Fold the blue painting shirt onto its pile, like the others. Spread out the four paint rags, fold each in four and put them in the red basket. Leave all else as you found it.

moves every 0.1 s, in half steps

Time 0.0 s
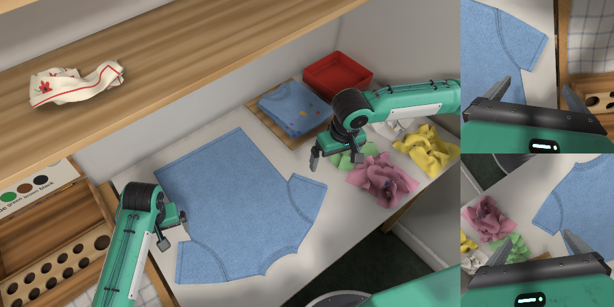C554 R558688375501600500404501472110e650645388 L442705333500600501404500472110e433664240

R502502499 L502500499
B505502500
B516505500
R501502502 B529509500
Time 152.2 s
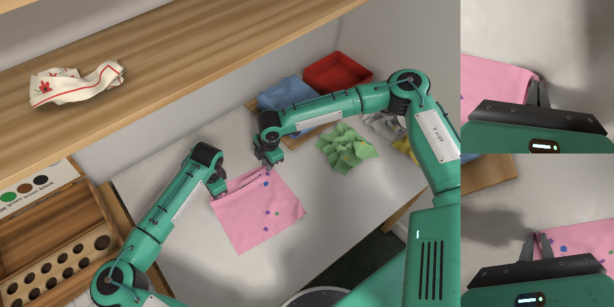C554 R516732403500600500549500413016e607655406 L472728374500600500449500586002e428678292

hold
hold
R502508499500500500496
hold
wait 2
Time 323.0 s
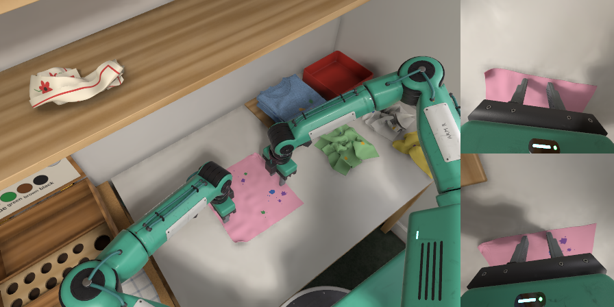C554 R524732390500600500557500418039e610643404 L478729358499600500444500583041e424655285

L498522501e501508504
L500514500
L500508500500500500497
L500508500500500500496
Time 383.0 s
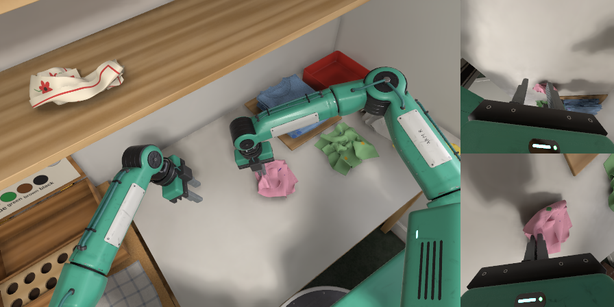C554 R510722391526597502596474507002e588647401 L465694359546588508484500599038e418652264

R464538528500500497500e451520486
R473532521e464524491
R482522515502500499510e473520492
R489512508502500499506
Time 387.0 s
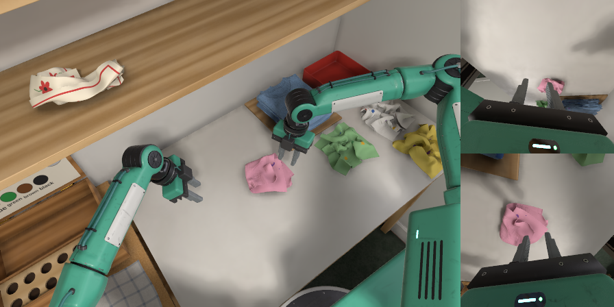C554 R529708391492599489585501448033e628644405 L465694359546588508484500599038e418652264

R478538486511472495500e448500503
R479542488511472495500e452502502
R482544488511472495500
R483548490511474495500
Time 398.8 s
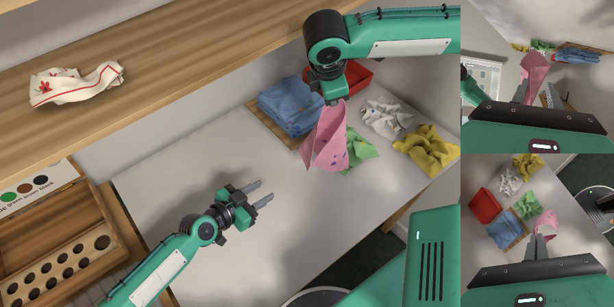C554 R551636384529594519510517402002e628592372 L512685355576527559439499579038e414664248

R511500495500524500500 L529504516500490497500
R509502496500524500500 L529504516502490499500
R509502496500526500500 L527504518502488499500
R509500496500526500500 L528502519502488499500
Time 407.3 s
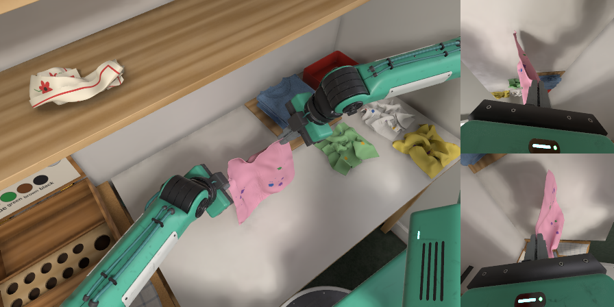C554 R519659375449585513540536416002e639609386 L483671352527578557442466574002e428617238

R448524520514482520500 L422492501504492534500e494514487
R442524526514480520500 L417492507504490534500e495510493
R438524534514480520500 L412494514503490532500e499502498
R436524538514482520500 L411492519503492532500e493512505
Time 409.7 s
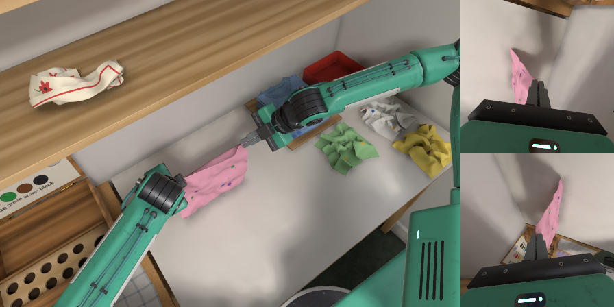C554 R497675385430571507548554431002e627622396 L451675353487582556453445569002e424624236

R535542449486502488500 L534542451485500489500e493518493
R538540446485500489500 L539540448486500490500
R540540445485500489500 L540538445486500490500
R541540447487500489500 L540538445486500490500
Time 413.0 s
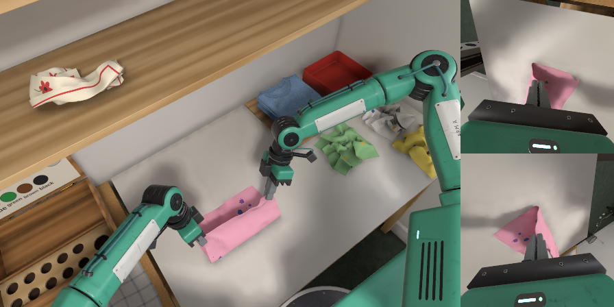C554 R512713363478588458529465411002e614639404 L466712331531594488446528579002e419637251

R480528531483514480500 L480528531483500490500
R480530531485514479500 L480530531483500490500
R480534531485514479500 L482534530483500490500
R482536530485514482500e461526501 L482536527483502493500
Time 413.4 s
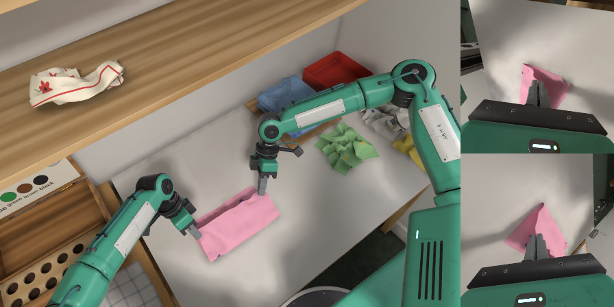C554 R508719370487585449513451414002e606646405 L462718337538589476449542575002e420642262

R484536529485514482500e463526499 L483536524484502494500
R486536525486514483500 L485536523484502494500
R486536522488512486500 L486534522485502493500e505546548
R490530517492510489500 L490528517489502495500
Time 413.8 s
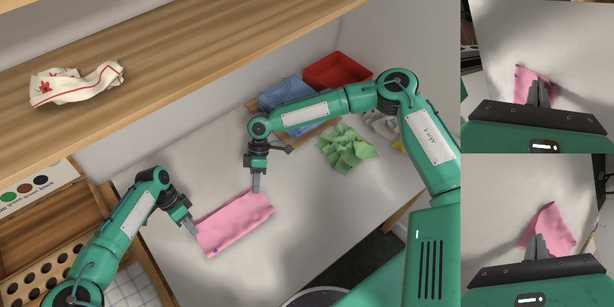C554 R504727375492581442499442419002e599653405 L458726343542584465452553570002e421648274

R494520512494508492500 L494522509492500499500
R498510504497504495500 L500510503
hold
L502500499500500500500
hold
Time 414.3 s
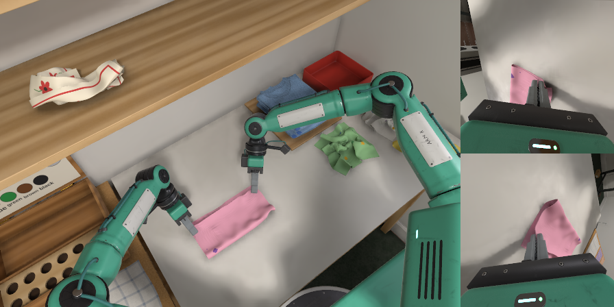C554 R504729376493580440495440420002e597655405 L458728343542583463453555568002e422651277

R503500500500500500510 L500500500500500500510
R503500500500500500506 L500500500500500500506
R503500500500500500509 L502500499500500500509
R501498502 L500498500
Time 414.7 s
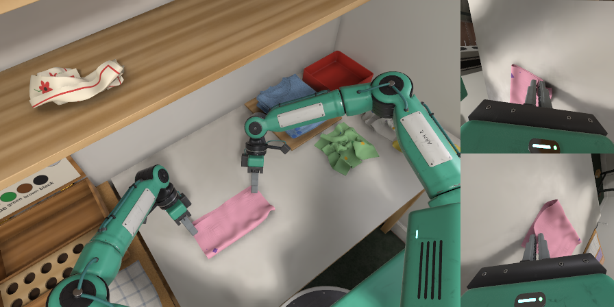C554 R504728377493580440495440420013e597655405 L457728344542582462453555568007e422651277

R503492508500500500513 L496490505500500500519
R503474522 L486470515
R507454537500500500508 L477452523500500500508
R507442534 L476442522e510476515
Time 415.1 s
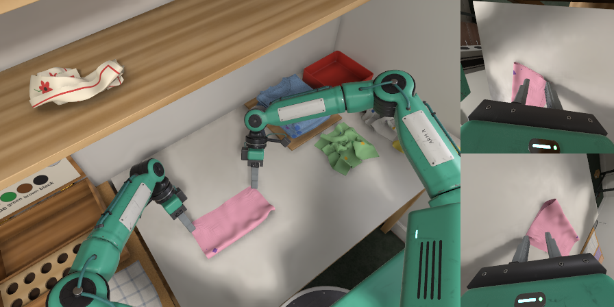C554 R504723381493580440494440420034e598653405 L454722347543582463453556568034e422650278

R505444524501500502500e510492500 L483444514500502500500e510474510
R504464512506506501500e511496502 L493462507506512498500e507484507
R502486506510512497500 L497486502510522497500
R500496500514516495500 L498498501513526498500
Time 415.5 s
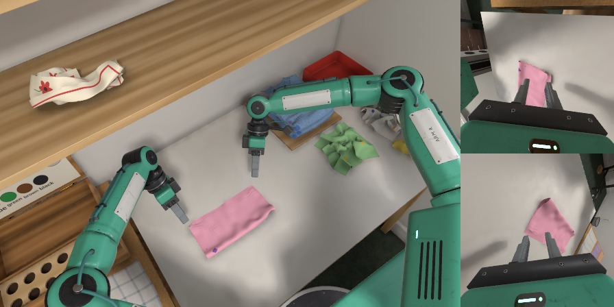C554 R505715385491582444491443418034e601650405 L452714349540583462459553574034e423646279

R500498497515516497500 L501498502513526498500
R502500496515516497500 L502498503513528498500
R502500496515516497503 L503498505513528498503
R501500492513516498500 L503500505515526497500e503496508
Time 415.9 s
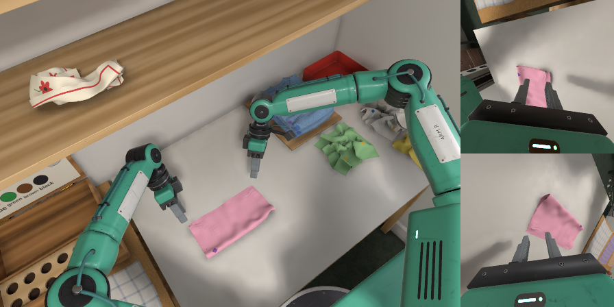C554 R504714385488587453481452415034e603645404 L451713350535586463474547585034e423647279

R500500490513518498500 L505500504515526497500
R502500489515518497500 L508500504513528498500
R502500486515516497500 L507500507513528498500
R503500483515516497500 L509500509514526495500
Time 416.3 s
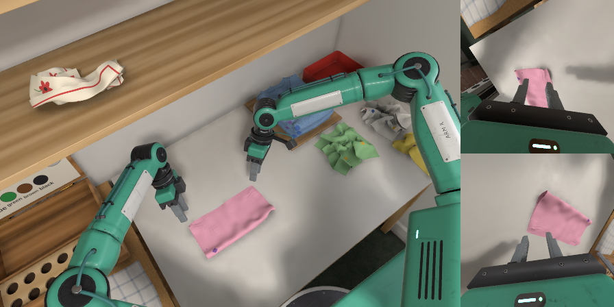C554 R504714383484593466467462413037e604638402 L452713351529589466496537593037e424646279

R502500482515516497500e490458483 L510500507514526495500
R501500477515516497500 L512500506513526498500
R503500473515516497500 L513500508513528498500
R504500470515516497500 L513500511513528498500e504498509
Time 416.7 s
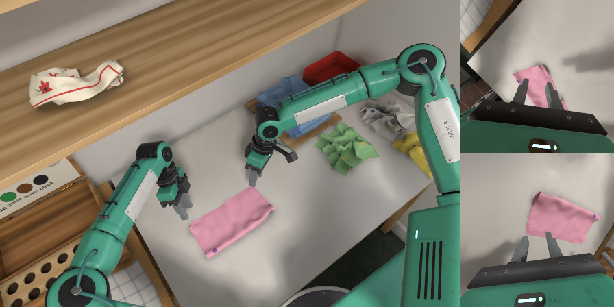C554 R504714379483596477458472414037e602629398 L454712353525592469513529595037e423647279

R503500466514516495500 L516502513515526497500e504496509
R502500462514516495500 L518500515515526497500
R502502457515516497500 L519500513515526497503
R502502454513516498500 L520502515513526498500
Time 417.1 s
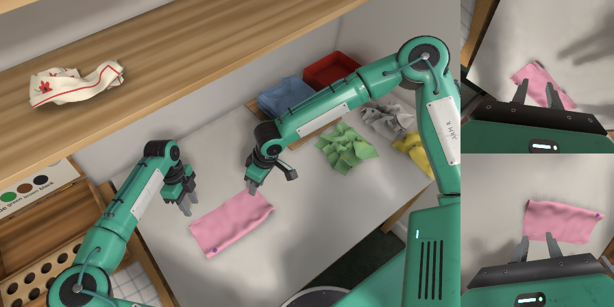C554 R504714371484598489447482417037e596618391 L457712356522594474533518593038e424647280

R504500450513516498503e462450453 L523502515513528498500
R505500448515516497500e455446444 L524500517515528497500
R503502442515516497500e452448439 L524500517515526497500
R503502439514516495500e451454437 L524502517512524496500
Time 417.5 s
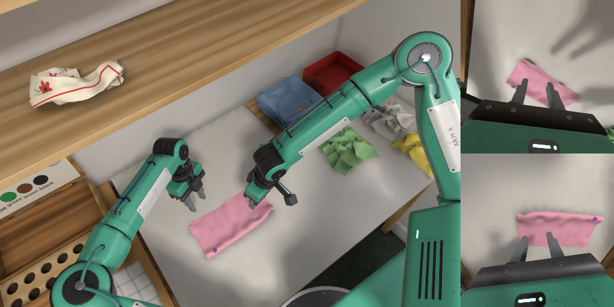C554 R505714359485599504436493424040e587607380 L462712360519596480553507584040e425648282

R503502442512514496500 L525502519510524497500
R503500452509512499500 L523502515509518499500
R502500464506508498500 L517500510507512500500
R503502480 L509500506504506499500
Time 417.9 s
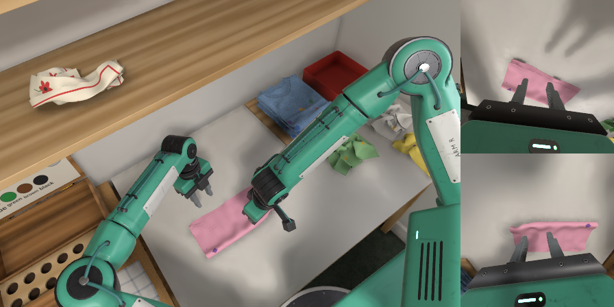C554 R505713349488599512429500430040e578600368 L467713363518597484564501577040e426649285

R503502493
hold
L502500499500500500500
R502502499 L503500498
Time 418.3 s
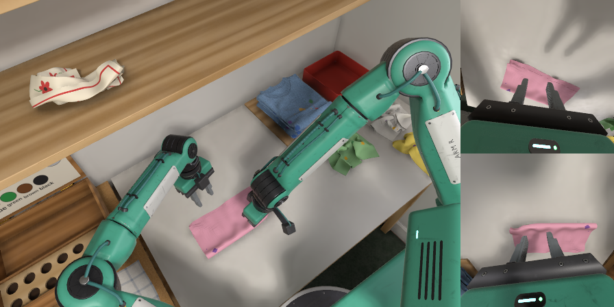C554 R505714348488599512429500430040e578600368 L467713364518597485565500576040e425649285

R493506497501502502500 L512506499501502502500e505494507
R484512494501504502500 L521512502502506503500
R474518491500506500500 L531520505505510504500
R467526491500508500500 L537528503506512505500
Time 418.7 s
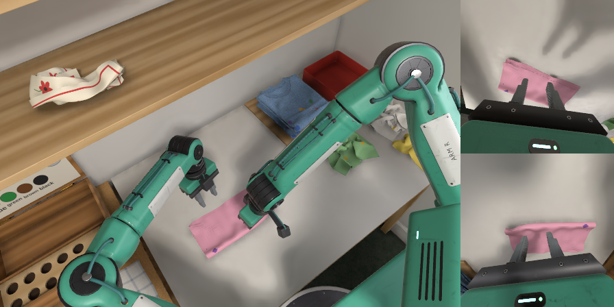C554 R502715347488598513427500431040e574601366 L469714364516598485567500574040e426649287

R466532490500510500500e455520485 L538534505507514507500
R469536490500510500500 L535536505509516509500
R475540493500510500500e464532501 L528540505509516509500
R484540494501510502500e472542520 L520542503509516509500
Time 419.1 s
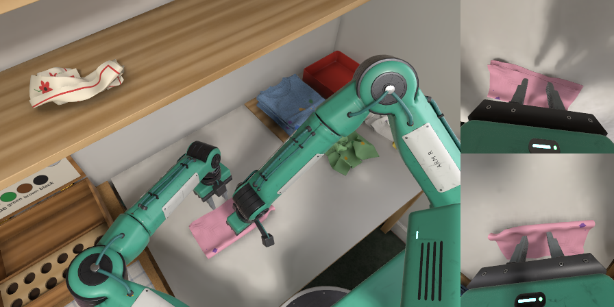C554 R494723345490599514422501437040e564607364 L477722365509599490576500565040e428651291

R492540496501508502500e482546530 L512542504507514507500
R497538500e489542530 L506538501505510504500
R502532499500502500500e492532520 L502532499
R502524499e493518510 L502524499
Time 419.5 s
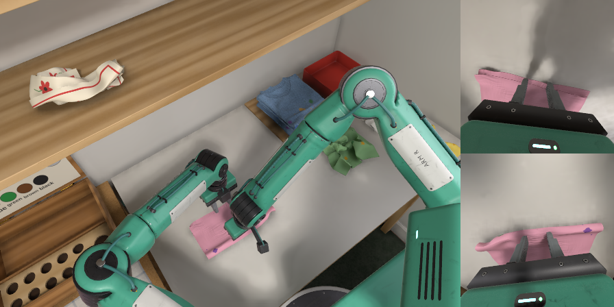C554 R493731345490598514420500440040e561615368 L478731366505600493581500559040e428654292

Re496508505
R504508499 L502508499
R503508500
R503508500498500501495 L502508499500500500495
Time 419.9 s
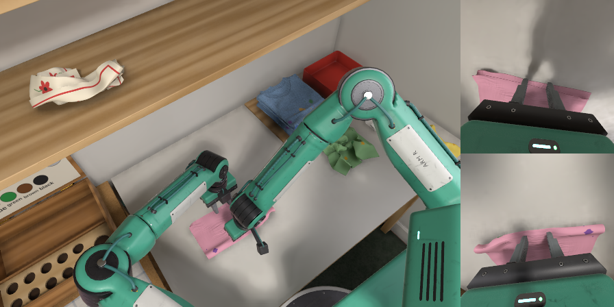C554 R492731345490598515420501440040e560616369 L478731366505600493581500559040e429654292

hold
hold
hold
R502508499500500500495 L502508499500500500495
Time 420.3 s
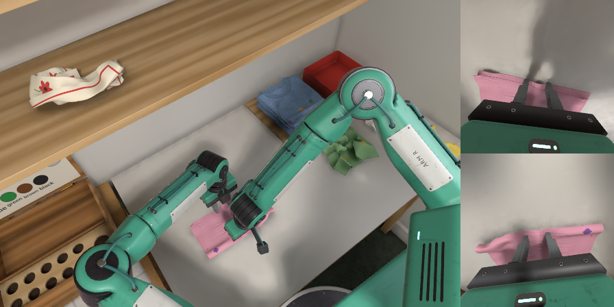C554 R493731345490598514420500440035e560616369 L478731366505600493581500559035e429654292

hold
R502508499500500500494 L502508499500500500494
hold
R503508500498500501494 L502508499500500500495
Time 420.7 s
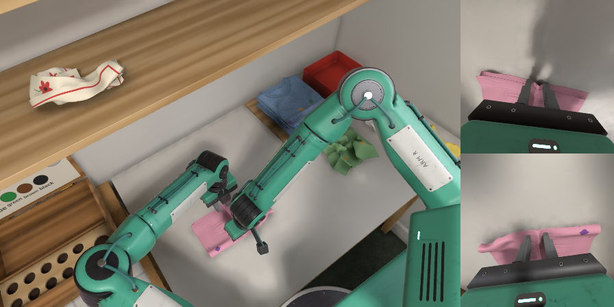C554 R493731345490598515420501440026e560616369 L478731366505600494581500559025e429654292

hold
R502508499500500500494 L502508499500500500495
R502508499
R502508499500500500492 L502508499500500500492
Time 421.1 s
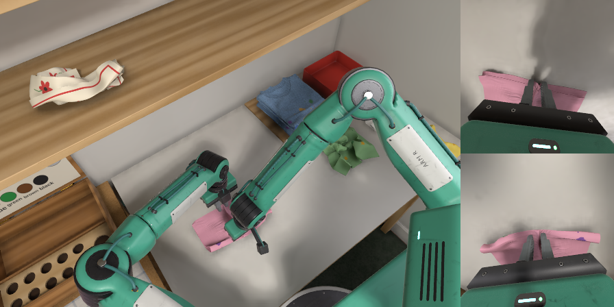C554 R493731345490598515420501441016e560616369 L478731366504600494581500559016e429654292

R502508499498500501492 L502508499500500500492
L502506499
hold
hold
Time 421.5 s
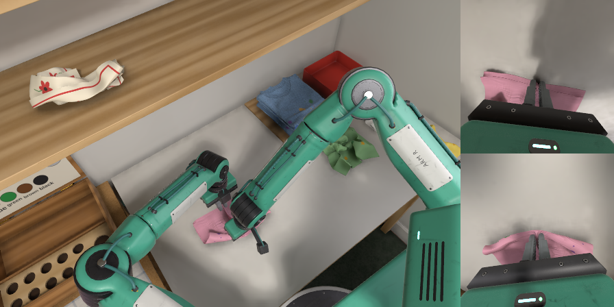C554 R493731345490598514420500440007e560616369 L478731366504600494581500559008e429654292

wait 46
R503506500
hold
R502504499 L502504499
hold
hold
hold
R503494500 L502494499
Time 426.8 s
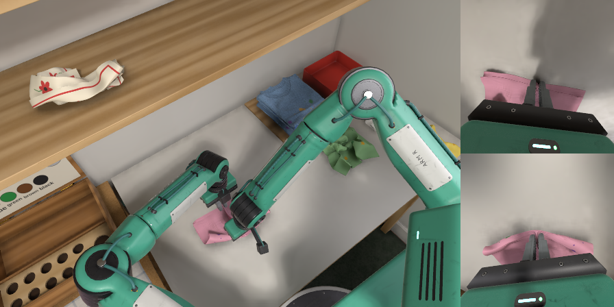C554 R492731345490598514420500441006e560616369 L478731366505600494581500559008e429654292

R503484500 L502484499
R503470500500500500495 L503470500e503476498
R503460498 L504458499
R503454498e523476498 L504450499
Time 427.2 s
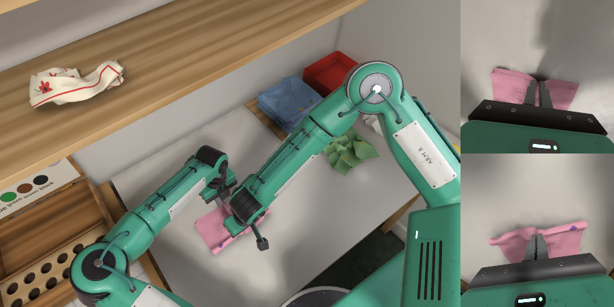C554 R492726345490599514420500440002e563613370 L478725366505600494581500559008e429650292

R503452498e523474498 L502450499
R502450499e526478502 L502450499
R503450500 L502448499
R502450499 L502448499
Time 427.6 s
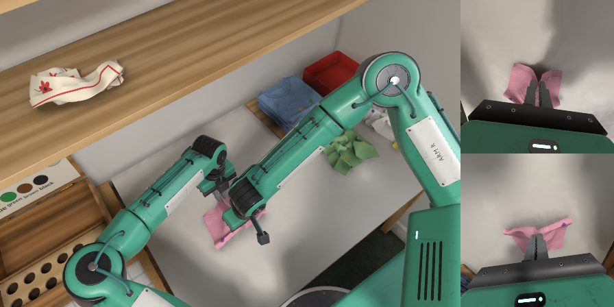C554 R493713345490599514420500441002e569608369 L478712366505600494581500559008e429645290

R499448498 L500448497
R497448495 L498448497
R497450495e515482494 L495448493e503474490
R493452493 L493452493e502474489
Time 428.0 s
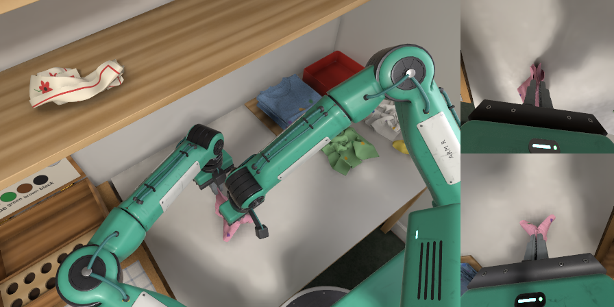C554 R491702344490599514420500441002e573604368 L477701365504600494581500559008e429640287

R490456490 L490456490e501478487
R484460487 L484462487e497484482
R480466485 L480466485
R481476484 L482474485
